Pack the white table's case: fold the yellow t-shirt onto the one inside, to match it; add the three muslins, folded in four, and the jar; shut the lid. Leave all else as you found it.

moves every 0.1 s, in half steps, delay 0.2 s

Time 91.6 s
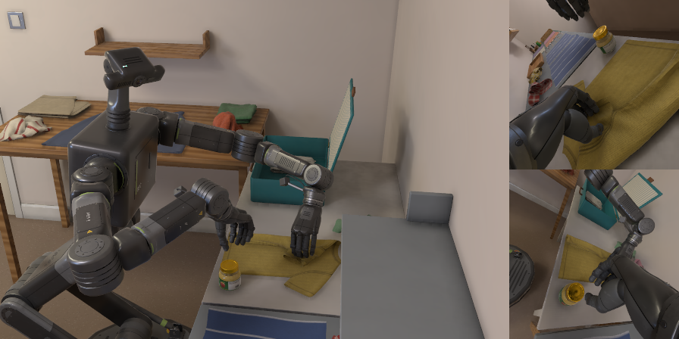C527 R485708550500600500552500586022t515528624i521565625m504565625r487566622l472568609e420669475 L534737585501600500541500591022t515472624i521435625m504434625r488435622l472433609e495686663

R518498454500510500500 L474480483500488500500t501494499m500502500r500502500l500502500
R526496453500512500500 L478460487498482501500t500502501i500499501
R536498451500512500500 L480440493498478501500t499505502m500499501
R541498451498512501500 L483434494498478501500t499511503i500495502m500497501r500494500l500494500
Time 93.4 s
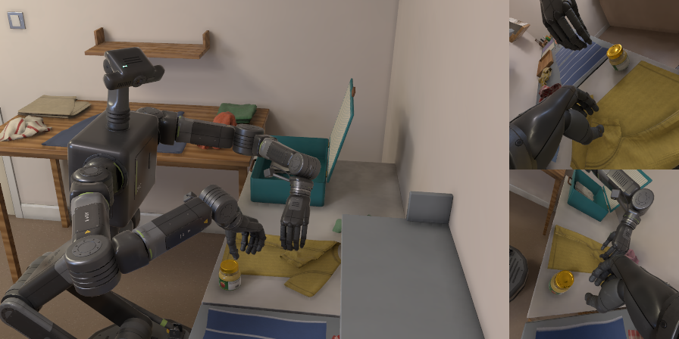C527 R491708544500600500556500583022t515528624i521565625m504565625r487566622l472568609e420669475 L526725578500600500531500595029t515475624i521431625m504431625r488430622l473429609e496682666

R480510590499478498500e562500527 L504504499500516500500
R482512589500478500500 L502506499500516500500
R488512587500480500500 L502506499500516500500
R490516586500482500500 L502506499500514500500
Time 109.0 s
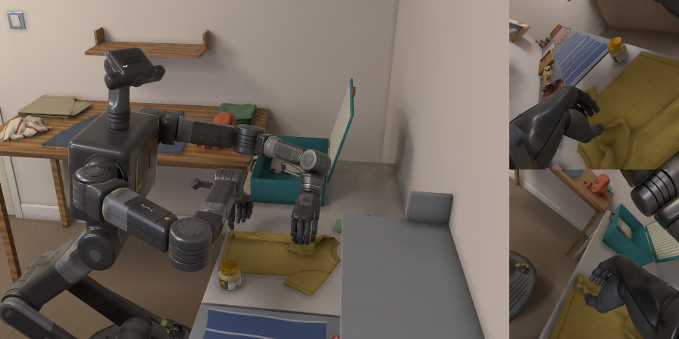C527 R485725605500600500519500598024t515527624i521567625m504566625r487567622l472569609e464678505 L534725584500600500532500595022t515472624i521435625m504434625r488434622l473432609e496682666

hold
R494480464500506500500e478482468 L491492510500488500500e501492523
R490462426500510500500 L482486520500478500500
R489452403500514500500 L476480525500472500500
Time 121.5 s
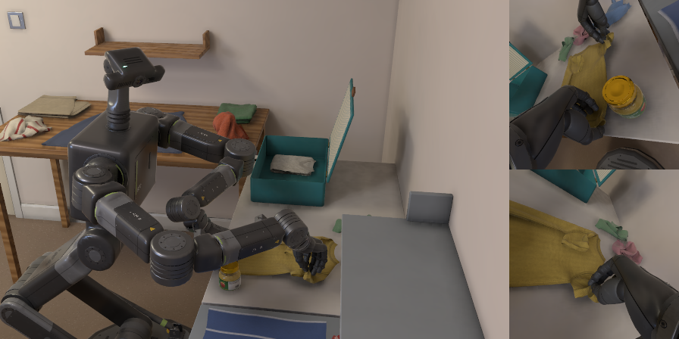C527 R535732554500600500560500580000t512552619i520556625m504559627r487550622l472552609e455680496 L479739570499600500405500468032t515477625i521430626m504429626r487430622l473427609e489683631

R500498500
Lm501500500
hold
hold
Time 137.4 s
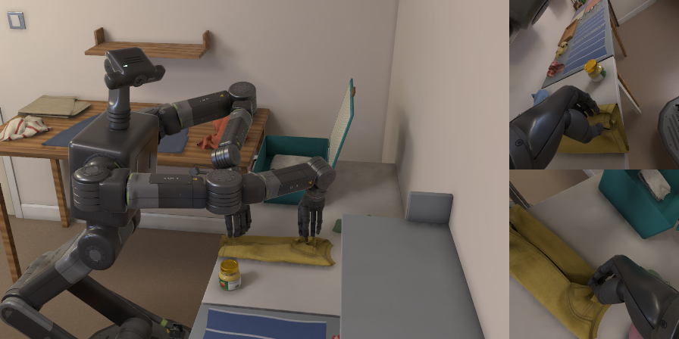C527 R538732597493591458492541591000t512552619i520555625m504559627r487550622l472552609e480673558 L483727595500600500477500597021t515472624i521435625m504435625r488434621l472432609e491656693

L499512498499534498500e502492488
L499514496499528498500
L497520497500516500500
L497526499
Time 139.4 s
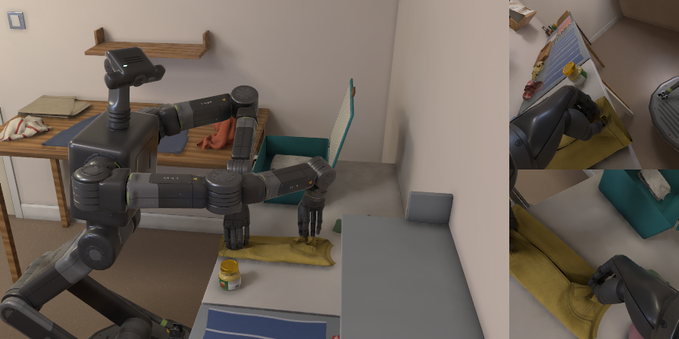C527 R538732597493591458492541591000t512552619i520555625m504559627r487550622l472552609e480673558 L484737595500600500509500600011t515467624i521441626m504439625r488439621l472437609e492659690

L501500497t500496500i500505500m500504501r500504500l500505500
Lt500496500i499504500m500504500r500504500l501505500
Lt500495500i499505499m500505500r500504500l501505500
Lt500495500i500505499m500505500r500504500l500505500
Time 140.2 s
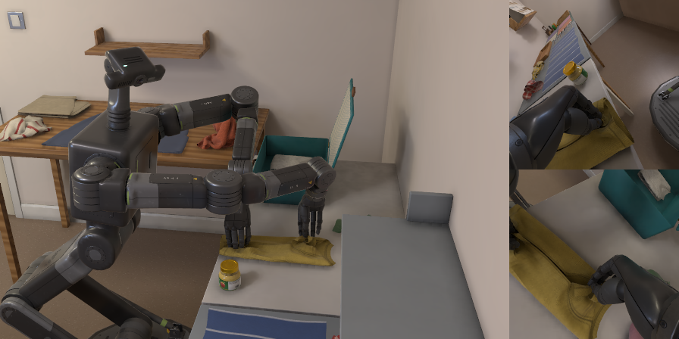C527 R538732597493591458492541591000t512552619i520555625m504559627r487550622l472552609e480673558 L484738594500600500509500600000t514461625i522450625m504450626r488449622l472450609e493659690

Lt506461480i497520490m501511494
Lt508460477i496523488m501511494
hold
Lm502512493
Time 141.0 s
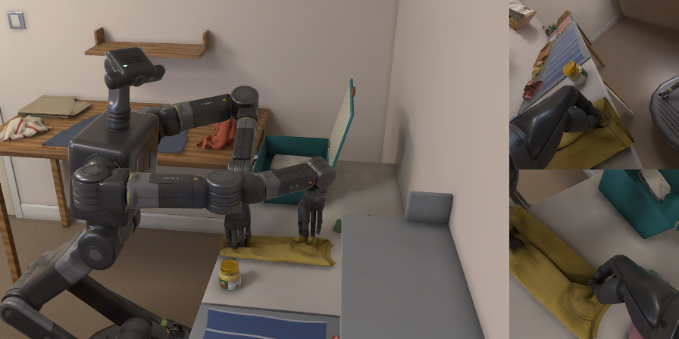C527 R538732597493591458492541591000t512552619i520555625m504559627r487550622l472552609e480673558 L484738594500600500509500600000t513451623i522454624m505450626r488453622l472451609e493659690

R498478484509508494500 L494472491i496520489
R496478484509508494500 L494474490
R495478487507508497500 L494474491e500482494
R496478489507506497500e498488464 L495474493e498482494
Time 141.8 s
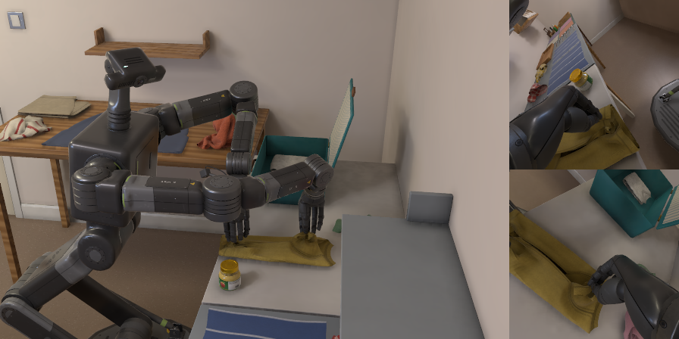C527 R538726593495594466500534594000t512552619i520555625m504559627r487550622l472552609e480670545 L484730592500600500509500600000t513453623i522450625m504449626r488451621l473449609e492654689

Lt504486494i499509496m500505497
Lt502499499i500502499m500502499
Lt502506501i501497501m501500500
Lm501500500
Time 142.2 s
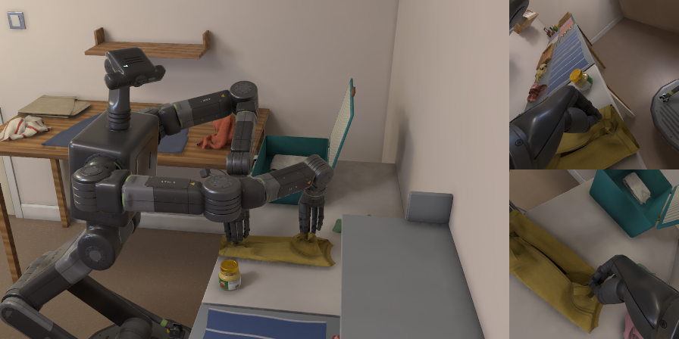C527 R538726593495594466500534594000t512552619i520555625m504559627r487550622l472552609e480670545 L484730592500600500509500600000t512452622i521452625m503449626r488449622l472447609e492654689

Lt501503500i501497501m500499500
Lt501501500m499500500
Lt501500500i501499501
hold
L501498502t501501500i501498501m500500499r500499500l500499500
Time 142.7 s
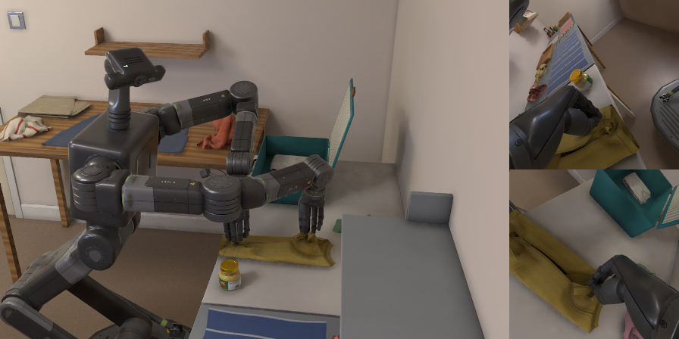C527 R538726593495594466500534594000t512552619i520555625m504559627r487550622l472552609e480670545 L484730592500600500509500600000t512455622i522451625m503448626r488449622l472447609e492654689

L504500505t501509501i501492502m500494500r500493500l499494500
L505502507t500517501i501486502m500488500r500492499l500491500
L505504507t500517501i500487500m500487500r500488500l500488500
L505506507i499490500m501491500r500491500
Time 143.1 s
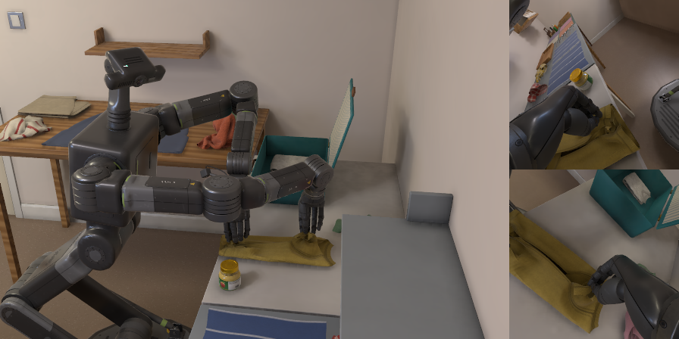C527 R538726593495594466500534594000t512552619i520555625m504559627r487550622l472552609e480670545 L484730593500600500509500600000t513457622i524447626m502447626r488447621l472445609e492654689

L502508506t501504501i498495499m501496500r500494501l500494500
L501510504i498499499m501499500
L501512502
L501514502t501499500
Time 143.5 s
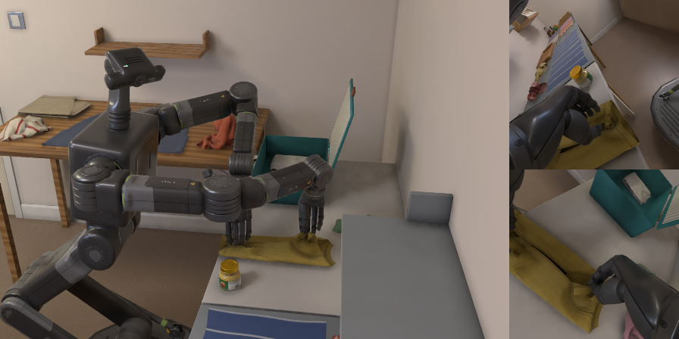C527 R538726593495594466500534594000t512552619i520555625m504559627r487550622l472552609e480670545 L485732594500600500509500600024t513473624i523434627m503434626r488435621l472433609e492656691

L498518501m500501499
L497520499t501499500
L497524499
L497520499
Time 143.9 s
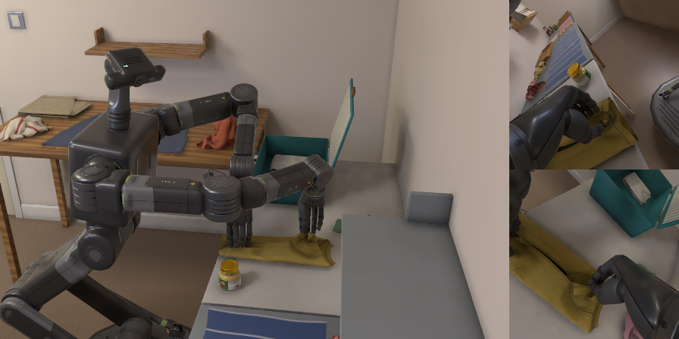C527 R538726593495594466500534594000t512552619i520555625m504559627r487550622l472552609e480670545 L486735595500600500509500600023t514473624i522434626m504434625r488434622l472432609e492657691

hold
Li499501500m500500501
hold
hold
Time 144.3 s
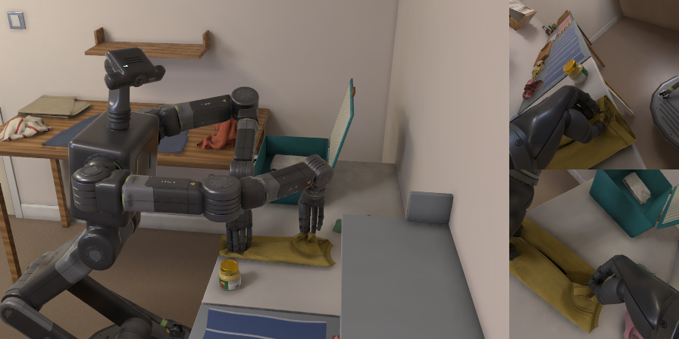C527 R538726593495594466500534594000t512552619i520555625m504559627r487550622l472552609e480670545 L486738594500600499509501600022t515472624i521435626m504435625r488434622l472432609e493660690

hold
Lm501499500
Lt501499500m501498500
Li500503499m500501500r500502500l500502500
Lt501496500i500506499m500504500r500506500l500506500
Lt500496500i500505500
Lt500496500i500504500m500505500r500506500l501506500
Lt500496500i500505500m500504500r500506500l501506500
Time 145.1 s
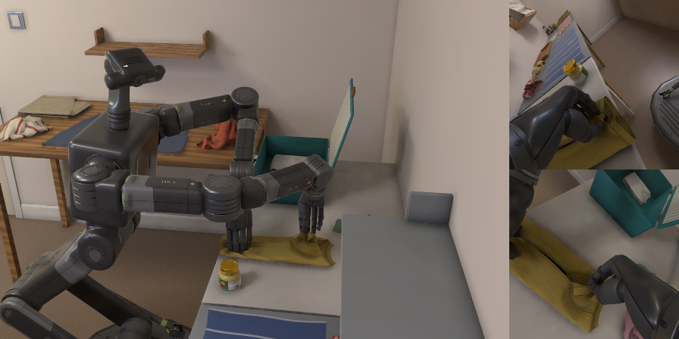C527 R538726593495594466500534594000t512552619i520555625m504559627r487550622l472552609e480670545 L486738594500600499509501600017t515470624i521438625m504438625r488438622l472436609e493660690

Lt500496500i500505500m500504500r500506500l500506500
Lt500496500i500505500m500505500r500506500l500506500
Lt500495500i500506500r500506500l500506500
Lt500495500i500507499m500505500r500506499l500506500
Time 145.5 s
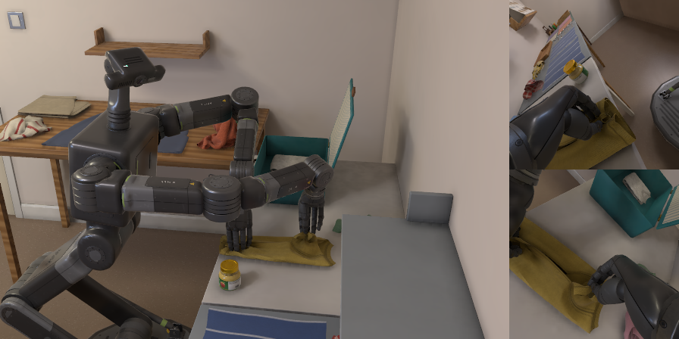C527 R538726593495594466500534594000t512552619i520555625m504559627r487550622l472552609e480670545 L486738594500600499509501600008t515466624i521443626m504443625r488445622l472443609e493660690

Lt500495500i500507499m500505500r500505499l500505500
Lt500494500i500507499m500505500
Lt501492499i500506498m500506499
Lt501492498m500502499
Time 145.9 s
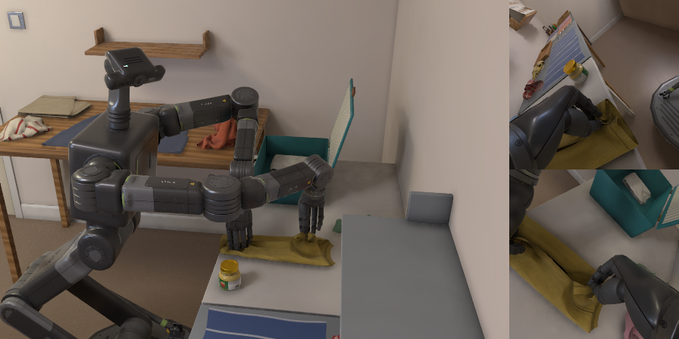C527 R538726593495594466500534594000t512552619i520555625m504559627r487550622l472552609e480670545 L486738594500600499509501600001t514464625i521448626m504447626r487452621l472450610e493660690

Lt503476491i498513495m500506497
Lt505462481i497521490m501510494
Lt506457475i497525487m501512493
hold
hold
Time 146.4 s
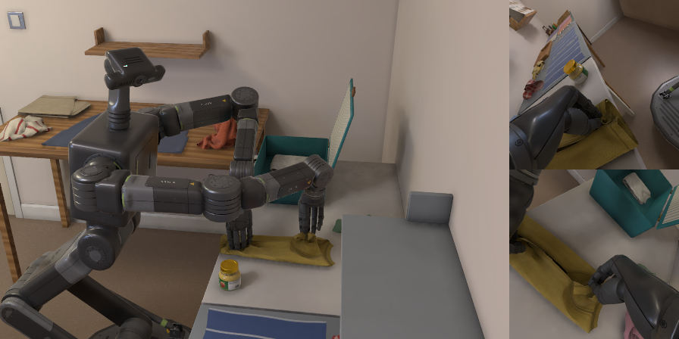C527 R538726593495594466500534594000t512552619i520555625m504559627r487550622l472552609e480670545 L486738594500600499509501600000t514462625i521448626m504449626r488453621l472451610e493660690

Lt506460477
Lm503510495
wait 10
L497492497
L496482495
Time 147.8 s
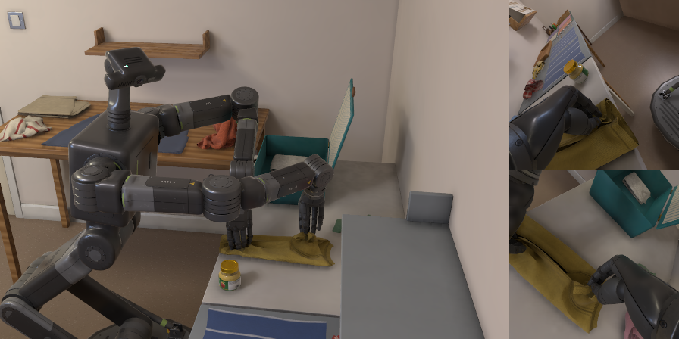C527 R538726593495594466500534594000t512552619i520555625m504559627r487550622l472552609e480670545 L486738594500600499509501600000t514459624i522447626m502450625r488453621l472451610e493660690

L495474493e500480494
L493472494t506460477
L493472494i496526487
L495474493
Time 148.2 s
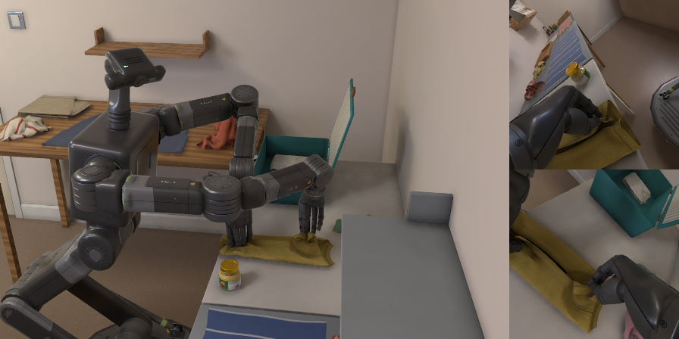C527 R538726593495594466500534594000t512552619i520555625m504559627r487550622l472552609e480670545 L485735594500600500509500600000t514459624i522447626m502450625r488453621l472451610e492658690

L496482495
hold
hold
hold
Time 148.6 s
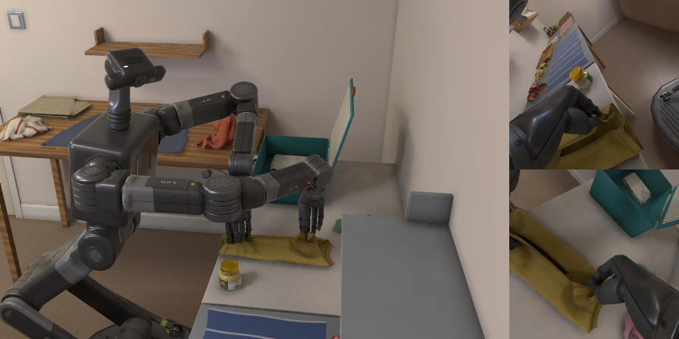C527 R538726593495594466500534594000t512552619i520555625m504559627r487550622l472552609e480670544 L485731593500600500509500600000t514458624i523447627m502450625r488453621l472451610e492655689

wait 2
R497484486506504498500 L496486491
R493470473511506496500 L493474483
R492462460515508494500 L491468473
R490468459517508495500 L491474471
R492472460517510495500 L490482470
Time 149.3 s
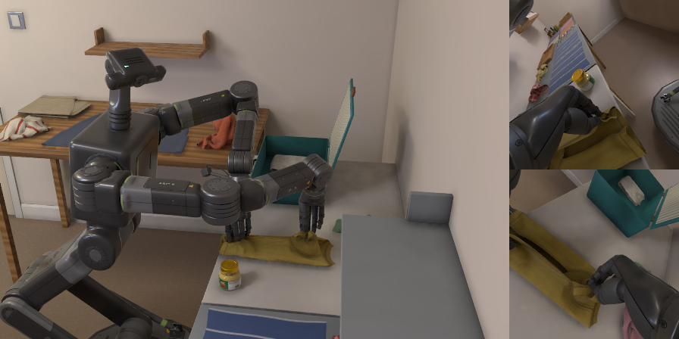C527 R538723590495595471503530595000t512552619i520555625m504559627r487550622l472552609e479670540 L484728591500600500509500600000t515458624i523447627m502450625r488453621l472451610e492654688

R492478458516510496500 L492486469
R491480456516512496500 L490492465e507492458
R490484454516512496500 L489494463e506492457
R490488454516514496500 L489496461e506494457
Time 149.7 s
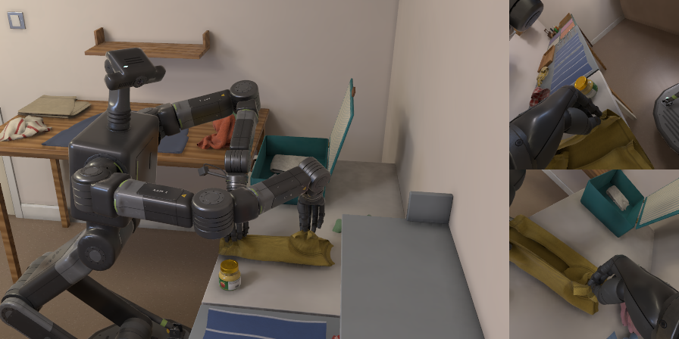C527 R537718583497598481510519598000t512552619i520555625m504559627r487550622l472552609e476670526 L483725585500600500509500600000t515458624i523447627m502450625r488453621l472451610e493652683

R490492454514514497500 L489498463500500500500
R491500456514514497500 L490506465
R491506456512514497500e470512452 L491514467
R492518458512514497500 L492524469
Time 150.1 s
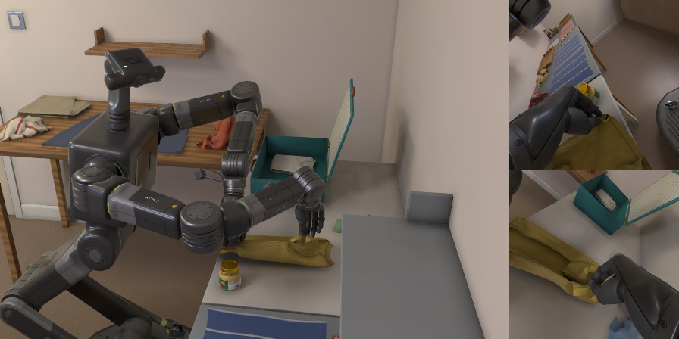C527 R535717574499600492520508598000t512552619i520555625m504559627r487550622l472552609e470672514 L481725577500600500509500600000t514458624i523447627m502450625r488453621l472451610e495650675

R493520462510514498500 L492528471
R495516476 L494520481
R496504491504504499500
L499498503
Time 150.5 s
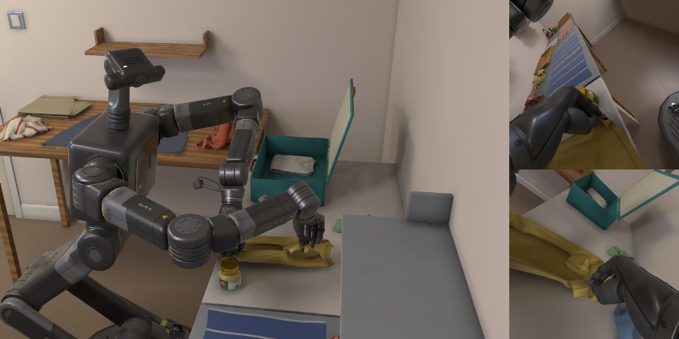C527 R534720566500600499529501596000t512552619i520555625m504559627r487550622l472552609e464675505 L480730571500600500509500600000t515458624i523447627m502450625r488453621l472451610e496653668

R497498503500500500500 L498498505
hold
hold
hold
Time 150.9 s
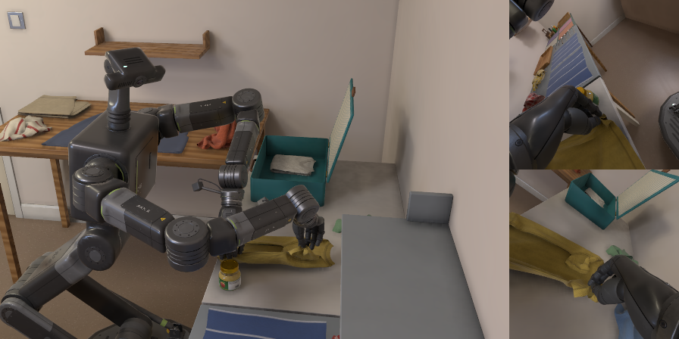C527 R534721566500600500530500596000t512552619i520555625m504559627r487550622l472552609e463676503 L480730571500600500509500600000t515458624i523447627m502450625r488453621l472451610e496654667

hold
R500498504 L497498503
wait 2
L499498503
hold
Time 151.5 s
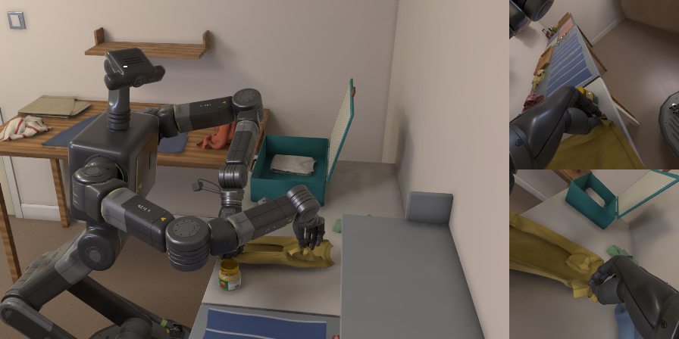C527 R534721566500600500529500596000t512552619i520555625m504559627r487550622l472552609e463676504 L480730571500600500509500600000t515458624i523447627m502450625r488453621l472451610e496654667

hold
hold
hold
hold
hold
hold
hold
hold
R499496503
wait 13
R500496504 L499500503
R500492517494492500500 L498508512
R503488533487484501500 L499516520
R505488545484482502500 L500516526498500501500
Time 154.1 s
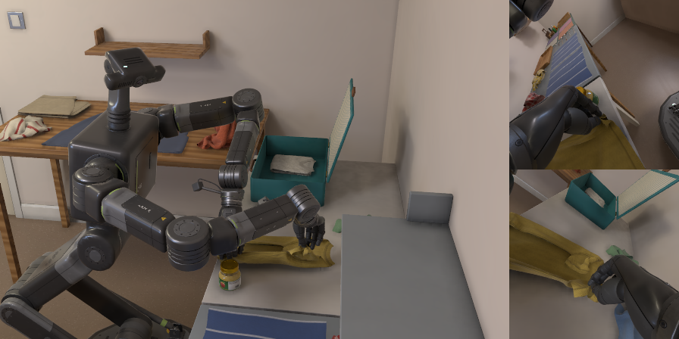C527 R534721566500600500529500596000t512552619i520555625m504559627r487550622l472552609e463676504 L480730571500600500509500600000t515458624i523447627m502450625r488453621l472451610e496654667

R507492549483482505500 L500510526494500500500
R506500547483484505500 L498502522492500501500
R504506548483486505500 L499500520488500503500
R505510545484488502500 L499498518488500503500
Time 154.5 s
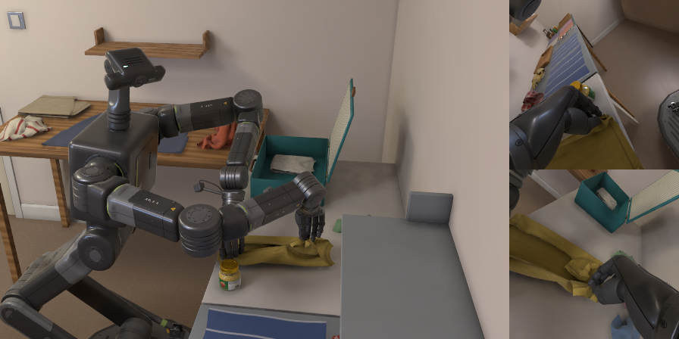C527 R535719574498599489517511598000t512552619i520555625m504559627r487550622l472552609e469673513 L480733575500600498509502600000t514458624i523447627m502450625r488453621l472451610e496656671

R505514545483488505500e528486569 L499500520486500502500e495512536
R505514543483488505500 L499498518486500502500e494510539
R504514542483488505500 L501500519486500502500
R504520537484488504500 L501502519486500502500
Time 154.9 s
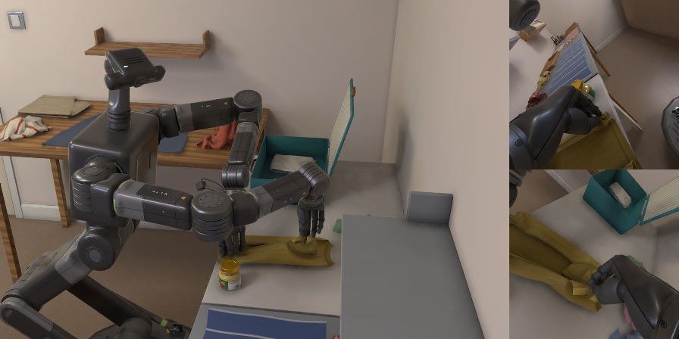C527 R537722582496597478508522597000t512552619i520555625m504559627r487550622l472552609e475671525 L480734579498599489509511599000t514458624i523447627m502450625r488453621l472451610e496659678

R503524535483488505500 L499506520486500502500
R503528533483490507500 L499506518486500503500
R501532534483490507500 L499508520486500503500
R502536532483490507500 L501512519486500503500
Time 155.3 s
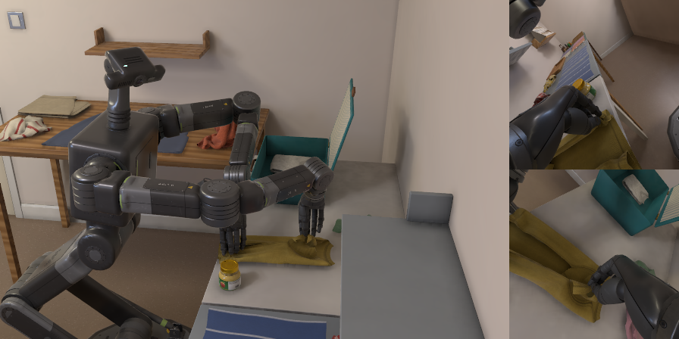C527 R538726589495594466499534594000t512552619i520555625m504559627r487550622l472552609e479670539 L481734582497598479509521597000t514458624i523447627m502450625r488453621l472451610e494662686

R500534528484490504500 L500514517486500502500
R499520518488494503500 L497508510
L497502503
R497498499 L497498497500500500500
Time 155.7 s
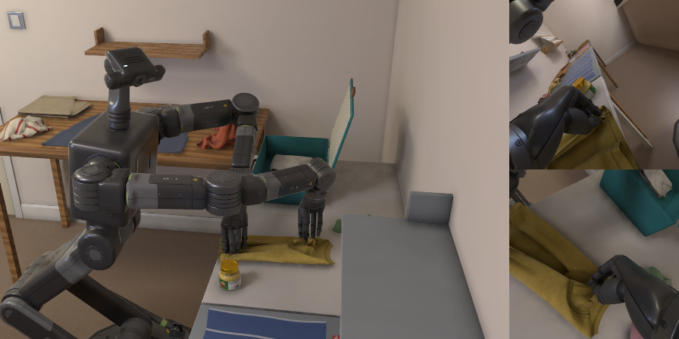C527 R538733595493590456492543590000t512552619i520555625m504559627r487550622l472552609e480673556 L481737585495595470508530595000t514458624i523447627m502450625r488453621l472451610e492666692

hold
hold
hold
hold
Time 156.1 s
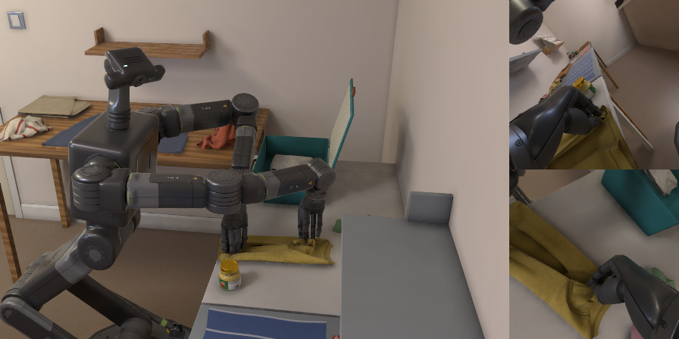C527 R538733595493589455492544589000t512552619i520555625m504559627r487550622l472552609e480673559 L481737585495595470508531595000t514458624i523447627m502450625r488453621l472451610e492667693

R495498498 L495498498
hold
hold
hold
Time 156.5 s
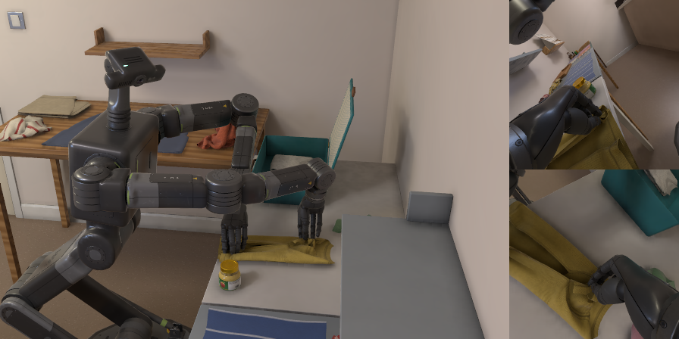C527 R538733595493589455492544589000t512552619i520555625m504559627r487550622l472552609e480673559 L481737585495595470508531595000t514458624i523447627m502450625r488453621l472451610e492667694

hold
hold
L497498497
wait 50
R498500501 L497500508496500501500
R497502503 L498500516492500501500e492500518
R496506506 L497498520490500502500e488506529
